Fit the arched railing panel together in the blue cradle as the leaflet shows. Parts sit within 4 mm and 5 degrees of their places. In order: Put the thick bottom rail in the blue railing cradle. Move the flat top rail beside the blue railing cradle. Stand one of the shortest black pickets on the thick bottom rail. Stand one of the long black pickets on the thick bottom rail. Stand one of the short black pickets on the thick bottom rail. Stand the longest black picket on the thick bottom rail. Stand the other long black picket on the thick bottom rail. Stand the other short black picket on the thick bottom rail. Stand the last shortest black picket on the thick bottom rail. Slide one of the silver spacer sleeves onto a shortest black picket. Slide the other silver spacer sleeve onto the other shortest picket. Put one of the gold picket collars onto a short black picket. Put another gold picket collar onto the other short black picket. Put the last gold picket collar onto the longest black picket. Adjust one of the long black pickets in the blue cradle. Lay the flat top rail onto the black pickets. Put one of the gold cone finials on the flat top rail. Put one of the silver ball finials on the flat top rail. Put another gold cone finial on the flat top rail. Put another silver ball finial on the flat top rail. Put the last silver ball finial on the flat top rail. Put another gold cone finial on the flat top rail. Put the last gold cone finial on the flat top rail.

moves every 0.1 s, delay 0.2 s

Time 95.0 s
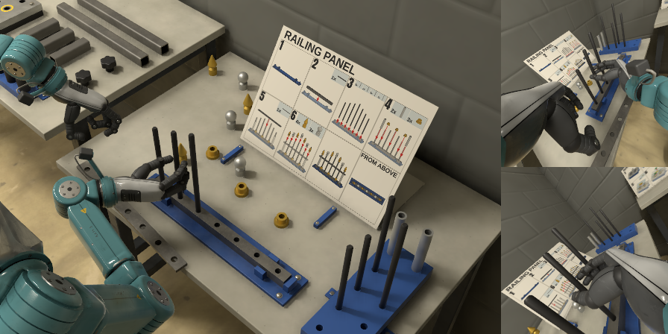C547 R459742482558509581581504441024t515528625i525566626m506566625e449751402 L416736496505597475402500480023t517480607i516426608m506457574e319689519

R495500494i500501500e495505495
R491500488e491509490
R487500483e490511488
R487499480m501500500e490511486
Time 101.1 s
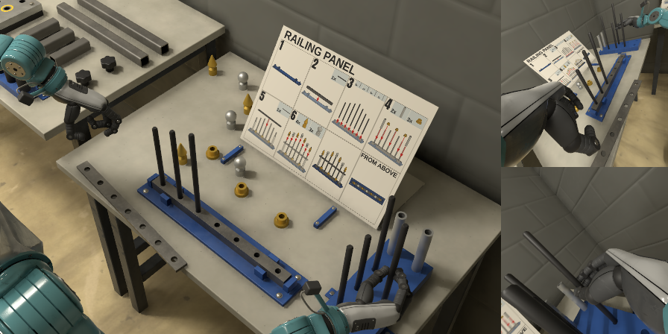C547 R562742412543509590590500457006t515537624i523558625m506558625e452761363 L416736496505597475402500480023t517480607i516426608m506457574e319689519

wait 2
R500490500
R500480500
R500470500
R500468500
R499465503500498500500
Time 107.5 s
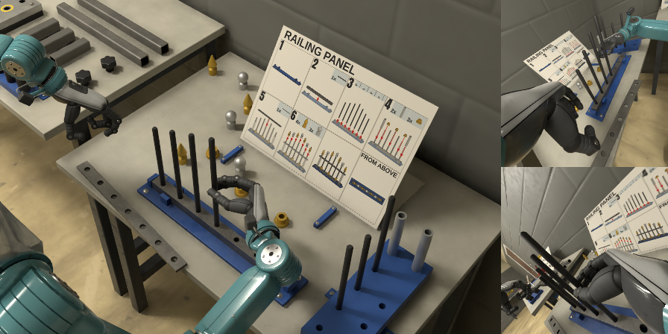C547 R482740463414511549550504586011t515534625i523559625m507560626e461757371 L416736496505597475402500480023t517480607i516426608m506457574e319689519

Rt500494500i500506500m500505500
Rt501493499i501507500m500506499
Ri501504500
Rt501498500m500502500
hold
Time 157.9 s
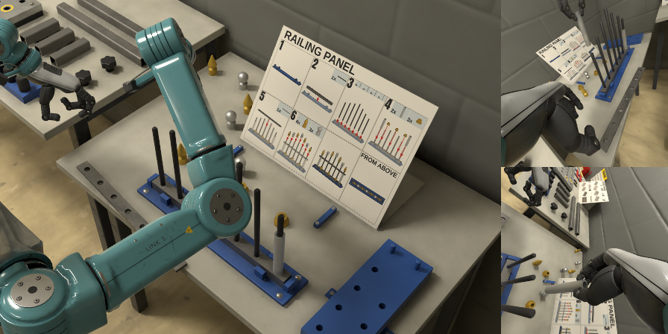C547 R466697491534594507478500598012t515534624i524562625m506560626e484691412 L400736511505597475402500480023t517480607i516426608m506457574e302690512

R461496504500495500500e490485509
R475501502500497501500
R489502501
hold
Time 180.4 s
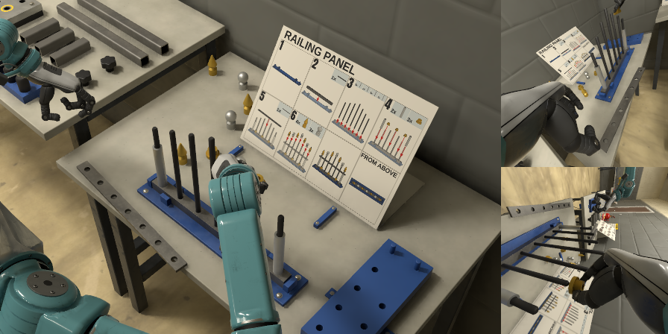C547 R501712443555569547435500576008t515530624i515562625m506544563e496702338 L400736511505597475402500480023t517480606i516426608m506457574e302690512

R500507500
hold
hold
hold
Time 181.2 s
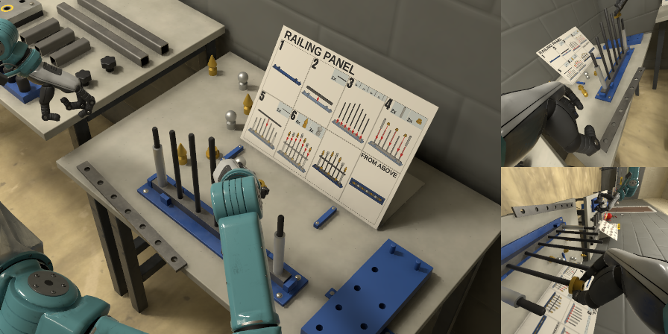C547 R501715443555569547435501576008t515530624i515562625m506544563e496703337 L400736511505597475402500480023t517480607i516426608m506457574e302690512

R500529500
R500536500
R500540500
R500541500
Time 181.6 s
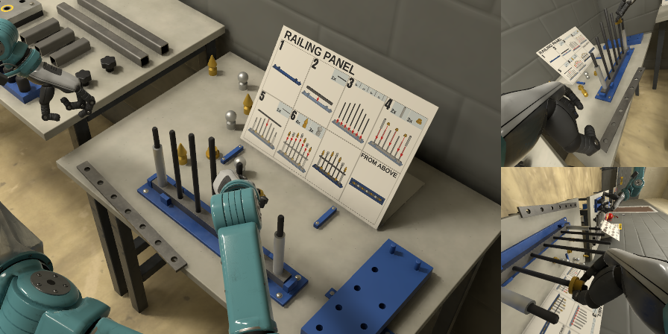C547 R501726443555569547435501576008t515530624i515562625m506544563e494706334 L400736511505597475402500480023t517480607i516426608m506457574e302690512

R500541500
R500541500
R500541499
R500540499
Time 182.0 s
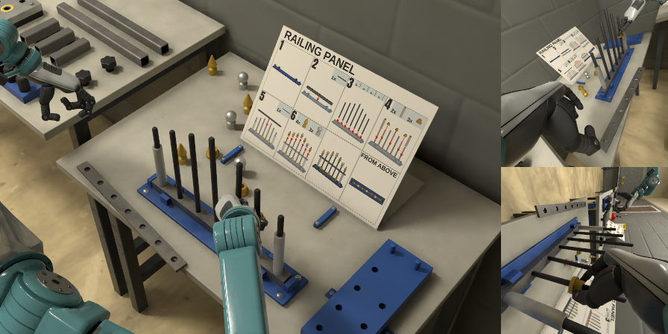C547 R501743444555569547435501576008t515530624i515562625m506544563e492711333 L400736511505597475402500480023t517480607i516426608m506457574e302690512

R499539500
R499534500
R500527500
R500515500
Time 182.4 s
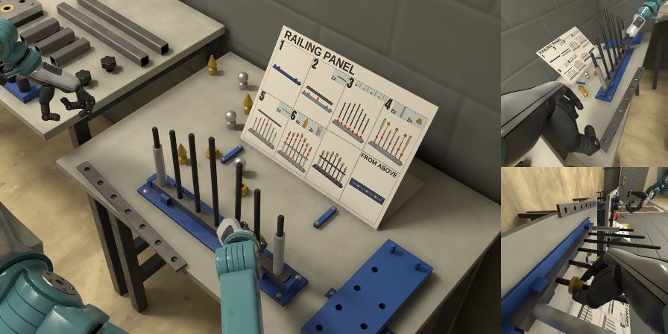C547 R501760443555569547435501576008t515530624i515562625m506544563e490717333 L400736511505597475402500480023t517480607i516426608m506457574e302690512

hold
hold
R500501500499499500500t500508498i501492498m500501500
R500501500500498500500t500503499i500497499m500501500
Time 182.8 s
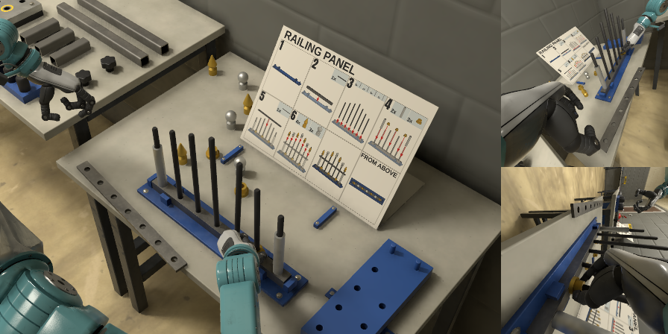C547 R501765443555569547435501576008t515530624i515562625m506544563e490718333 L400736511505597475402500480023t517480606i516426608m506457574e302690512

Rt500499500i500501500m500499500
R501500500500499500500t500499500i500501500m500499500
R501500500t501498500i500502500
Rt501498500i500502500
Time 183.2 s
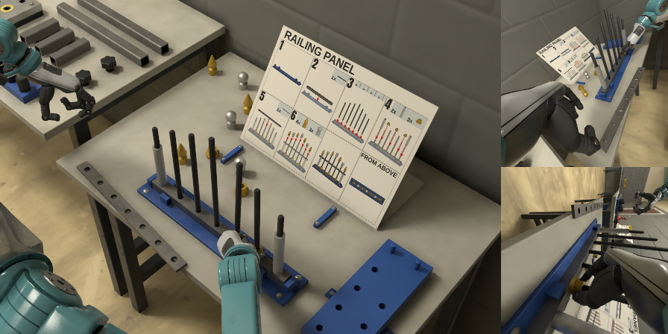C547 R501765443554569548433501575011t515528624i515563625m506544563e490718334 L400736511505597475402500480023t517480606i516426608m506457574e302690512

Rt500495500i500507500m500500502
Rt500494500i500509500m500500504
Ri500506500m500500506
Rm500500506
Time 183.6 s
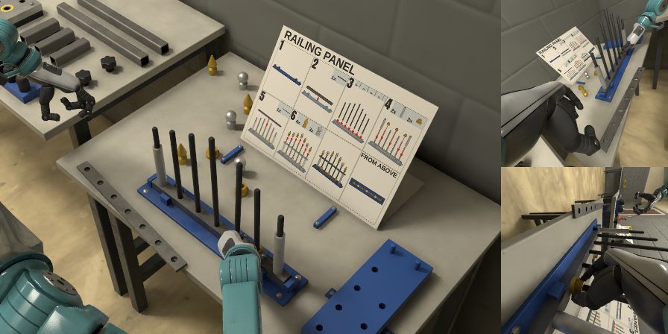C547 R501765443554569548433501574017t515525624i515568625m506544564e490718334 L400736511505597475402500480023t517480607i516426608m506457574e302690512

Rm500500506 Lt500500501i500499502
Rm500500505 Lt501505509i499492511
Rm500500502 Lt501516516i498480516
Rm500500502 Lt498527515i499474512
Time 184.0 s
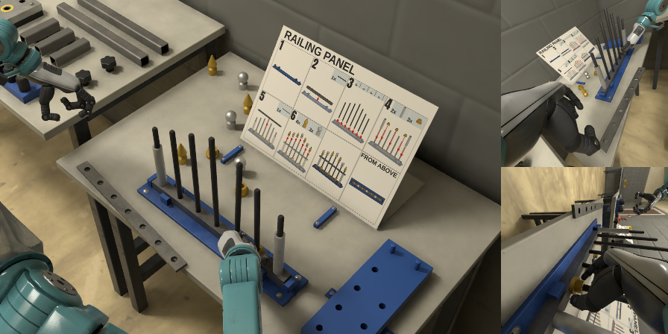C547 R501765443554569548433501574022t515521624i515573625m506543572e490718334 L400736511505597475402500480024t517480607i516425610m506457574e302690512

Lt500525507i501480504
Lt499516500
Lt499507498i501497499
hold
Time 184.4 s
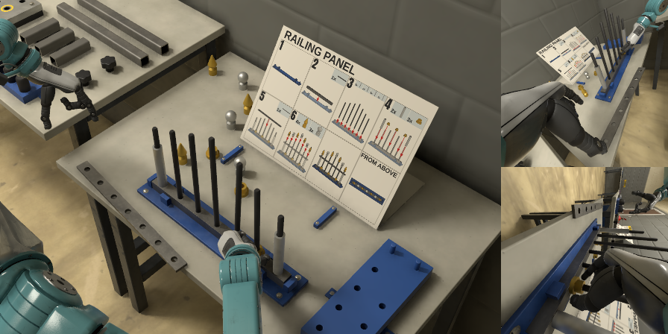C547 R501765443554569548433501574022t515521624i515573625m506543574e490718334 L400736511505597475402500480063t516506625i515398624m506457574e302690512

hold
hold
hold
hold
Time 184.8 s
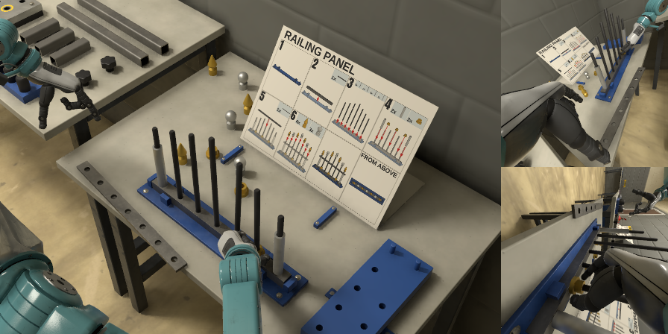C547 R501765443554569548433501574022t515521624i515573625m506543574e490718334 L400736511505597475402500480072t515513623i516395623m506457574e302690512

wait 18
R495494495 L507502501502503500500t500490502i500510502
R489487491 L516504503505506501500t500485502i500516502
R485482487 L526507505509510501500t500484501i500516501
R484481486499500501500 L533509507511513501500t500488500i500513500
R487483489499501502500 L536509507512515501500t499489500i499512500
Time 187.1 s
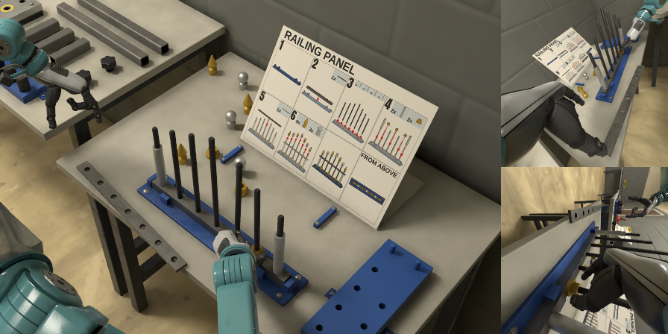C547 R497761440554569548433501574022t515521624i515573625m506543574e490714330 L406738513503598481401500488050t516499625i516410625m506457574e309690515

R491486492498503503500 L537509507513515500500t499487500i499512500
R494486494496506505500 L536510505513515499500t500487500i500510500
R496486495494508507500 L534510505513515498500i500505500
R498484495493510510500 L533510504513515498500t501500500i501504500e532500504
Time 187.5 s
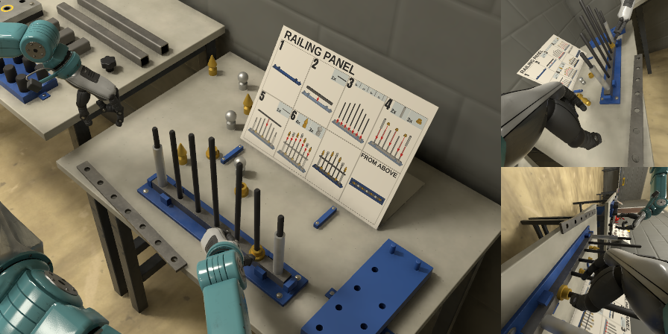C547 R493754436553573543437501577022t515521624i515573625m506543574e489710327 L421742516500600498400500510028t515484625i515424625m506457574e326692520

R499483495492511511500 L532510503512515497500t501492499i501513498m500500498
R500481495493511511500 L531509503512515496500t500498500i500501500m500500501
R500480496493510512500e506493508 L530510503512515496500t500492499i500506499m500500499
R499479495494510512500 L530509503512515495500t499502500i499495501m500500501
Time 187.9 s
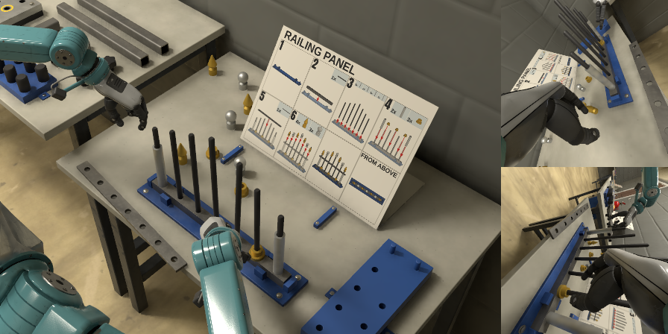C547 R492748434548583529447501585022t515521624i515573625m506543574e491709329 L433745518504599513404500529018t516478624i516433625m506457573e336692521

R498480495494511512500 L529510502511515495500
R494482494494511512500 L529510502511515494500
R492484495495510512500 L529510503511515493500
R491488496497508509500 L527511503510515492500
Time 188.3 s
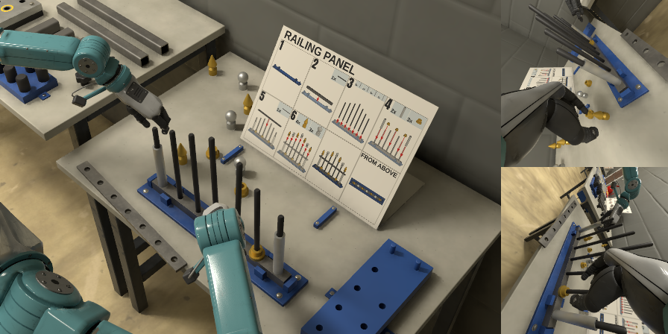C547 R491740431536592515461501592022t515521624i515573625m506543574e493707332 L446749519515595527413500549020t515478624i515429626m506457574e347695521

R493492497498506506500 L526512504510515492500
L526513504510515491500
L525513505510515491500
R500500500 L523514505510514490500
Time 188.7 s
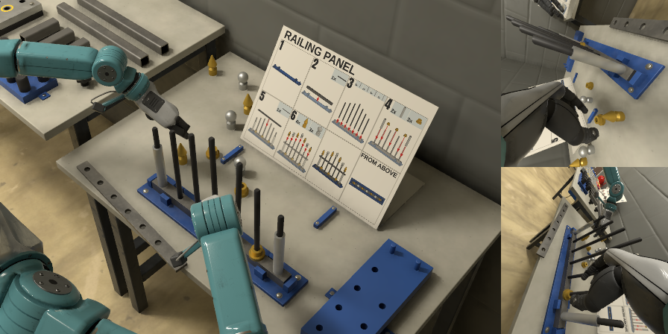C547 R487736429526596507471501596022t515521624i515573625m506543574e494706334 L460754521535586536428500569021t515479624i515428626m506457574e357703518

L523515506509514489500
L521517506508514489500
L519518505507513490500
L514518504506510492500
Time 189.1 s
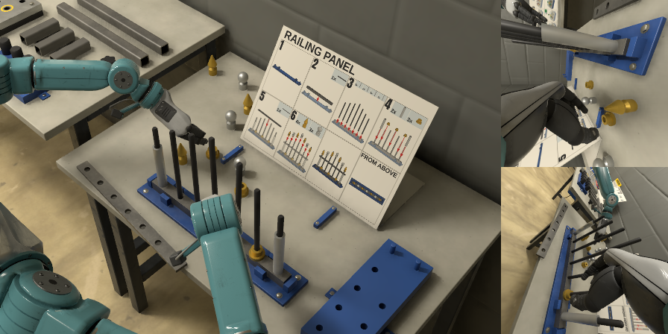C547 R487736429526596507471501596022t515521624i515573625m506543574e494706334 L470760524554575537443501582021t515479624i515428626m506457574e364713513

L510516503504506494500
L505510501502503497500
hold
hold
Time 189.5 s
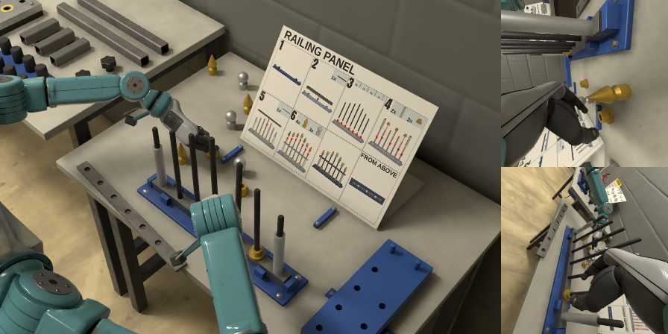C547 R487736429526596507471501596022t515521624i515573625m506543574e494706334 L475766524564568534452501588021t515479624i515428626m506457574e369720508

hold
L500500501
L500501501
L500507501
L500514502501500500500
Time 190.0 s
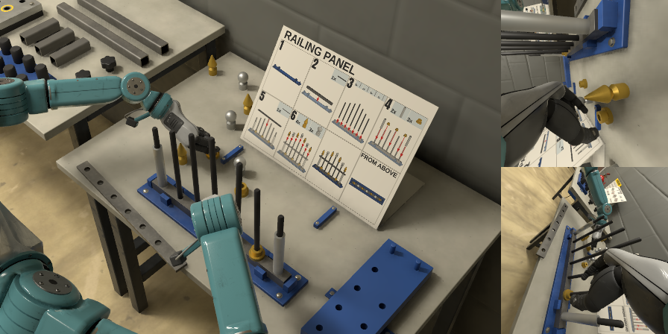C547 R487736429526596507471501596022t515521624i515573625m506543574e494706334 L475767525564568535452500588021t515479624i515428626m506457574e369720508

L500517502
L500515501
L499510500
hold
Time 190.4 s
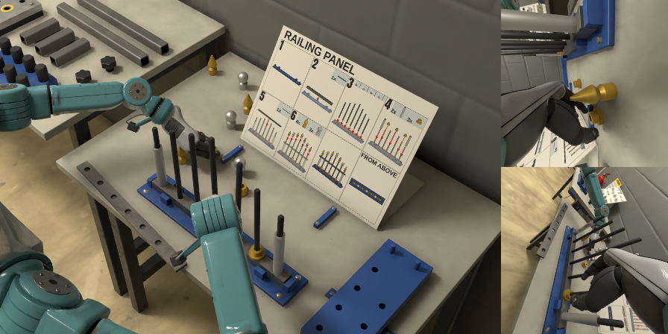C547 R487736429526596507471501596022t515521624i515573625m506543574e494706334 L475772525564568535452500588021t515479624i515428626m506457574e370722506

hold
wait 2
L501499499t500497500i500504500
Lt500495500i500506500
Li500506499
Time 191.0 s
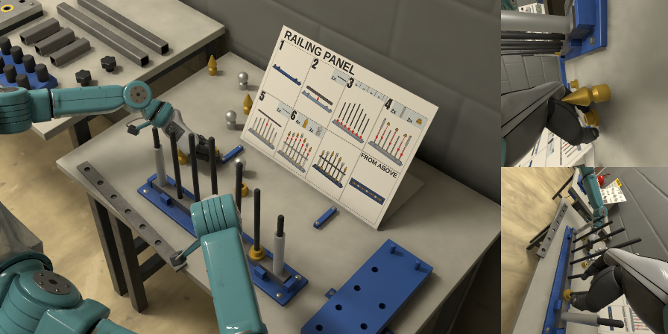C547 R487736429526596507471501596022t515521624i515573625m506543574e494706334 L475774525564568535452500588020t515478624i515429626m506457574e371723505

L500500499t500496500i500506499
Lt500497500i500505500
Lt500497500
Lt500496500i500504500
